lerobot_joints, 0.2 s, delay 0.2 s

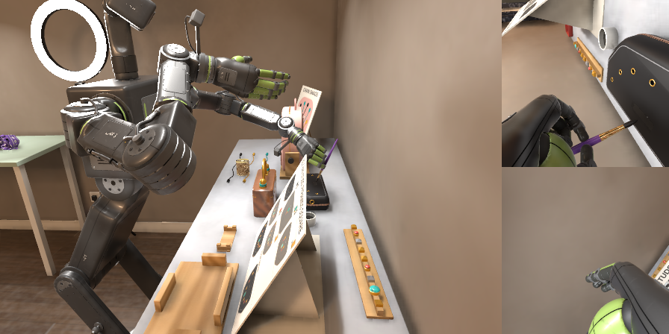R joints 86 38 -51 142 -135 88 -8, 412 -19 509, 45 89 -2, 82 -43 -38, 96, tips 15 -12 123, 21 106 124, 4 106 125, -13 107 122, -28 104 102. L joints 45 70 -63 92 131 -21 -129, 562 337 127, 82 4 -58, -6 100 -2, 0, tips 18 -35 107, 19 -54 108, 7 -45 63, -10 -43 56, -22 -42 51. Torso joints 457. Base. Camera 557 -863 577, -21 91 -35, 98 21 -5
{"right_j1.pos": 85.7, "right_j2.pos": 37.5, "right_j3.pos": -50.5, "right_j4.pos": 142.1, "right_j5.pos": -135.4, "right_j6.pos": 88.4, "right_j7.pos": -8.1, "right_grip.pos": 100, "right_thumb_x.pos": 14.9, "right_thumb_y.pos": -12.0, "right_thumb_z.pos": 123.1, "right_index_x.pos": 21.1, "right_index_y.pos": 105.6, "right_index_z.pos": 124.2, "right_middle_x.pos": 3.9, "right_middle_y.pos": 106.3, "right_middle_z.pos": 125.3, "right_ring_x.pos": -12.5, "right_ring_y.pos": 106.7, "right_ring_z.pos": 121.6, "right_little_x.pos": -28.2, "right_little_y.pos": 104.3, "right_little_z.pos": 102.2, "left_j1.pos": 44.8, "left_j2.pos": 70.5, "left_j3.pos": -62.9, "left_j4.pos": 91.9, "left_j5.pos": 131.1, "left_j6.pos": -21.4, "left_j7.pos": -129.0, "left_grip.pos": 0, "left_thumb_x.pos": 17.7, "left_thumb_y.pos": -35.2, "left_thumb_z.pos": 106.7, "left_index_x.pos": 18.8, "left_index_y.pos": -53.8, "left_index_z.pos": 108.4, "left_middle_x.pos": 6.6, "left_middle_y.pos": -45.2, "left_middle_z.pos": 62.6, "left_ring_x.pos": -10.2, "left_ring_y.pos": -42.9, "left_ring_z.pos": 56.3, "left_little_x.pos": -22.1, "left_little_y.pos": -42.2, "left_little_z.pos": 51.0, "t1.pos": 457.1, "forward.pos": 0.0, "left.pos": 0.0, "turn_left.pos": 0.0}

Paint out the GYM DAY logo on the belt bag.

{"right_j1.pos": 85.7, "right_j2.pos": 37.6, "right_j3.pos": -50.4, "right_j4.pos": 142.0, "right_j5.pos": -135.2, "right_j6.pos": 88.2, "right_j7.pos": -8.2, "right_grip.pos": 100, "right_thumb_x.pos": 14.9, "right_thumb_y.pos": -12.0, "right_thumb_z.pos": 123.1, "right_index_x.pos": 21.1, "right_index_y.pos": 105.6, "right_index_z.pos": 124.2, "right_middle_x.pos": 3.9, "right_middle_y.pos": 106.3, "right_middle_z.pos": 125.3, "right_ring_x.pos": -12.6, "right_ring_y.pos": 106.7, "right_ring_z.pos": 121.6, "right_little_x.pos": -28.2, "right_little_y.pos": 104.3, "right_little_z.pos": 102.2, "left_j1.pos": 42.8, "left_j2.pos": 70.6, "left_j3.pos": -61.5, "left_j4.pos": 89.5, "left_j5.pos": 136.4, "left_j6.pos": -23.1, "left_j7.pos": -135.4, "left_grip.pos": 0, "left_thumb_x.pos": 17.7, "left_thumb_y.pos": -44.1, "left_thumb_z.pos": 102.7, "left_index_x.pos": 21.0, "left_index_y.pos": -44.0, "left_index_z.pos": 101.7, "left_middle_x.pos": 6.6, "left_middle_y.pos": -45.2, "left_middle_z.pos": 62.5, "left_ring_x.pos": -10.7, "left_ring_y.pos": -42.4, "left_ring_z.pos": 56.8, "left_little_x.pos": -21.7, "left_little_y.pos": -42.2, "left_little_z.pos": 51.0, "t1.pos": 456.5, "forward.pos": 0.0, "left.pos": 0.0, "turn_left.pos": 0.0}
